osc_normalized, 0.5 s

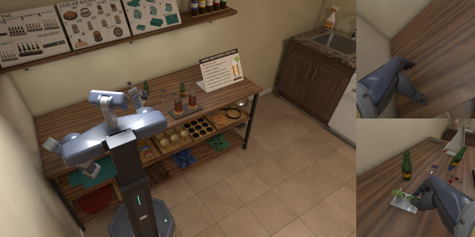R 691 -374 60, 49 11 -87, 22 -98 0, 0, tips 15 38 124, 16 53 126, 6 44 68, -10 40 60, -21 40 55. L 379 312 63, 0 -4 -100, -100 4 -1, 96, tips 15 12 123, 21 -106 124, 4 -106 125, -13 -107 122, -28 -104 102. Base. Camera -966 129 1328, 66 -34 -67, -48 -88 -3

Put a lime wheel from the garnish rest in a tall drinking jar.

[-0.012, -0.025, 0.307, 0.000, 0.000, -0.014, 1.00, 0.000, 0.000, 0.000, 0.000, 0.000, 0.000, 0.000, 0.007, -0.019, -0.005, 0.009, -0.017, -0.008, 0.008, -0.017, 0.000, 0.000, 0.000, 0.000, 0.000, 0.000, -1.00, 0.000, 0.000, 0.000, 0.000, 0.000, 0.000, 0.000, 0.000, 0.000, 0.000, 0.000, 0.000, 0.000, 0.000, 0.000, 0.000, 0.000, 0.000]
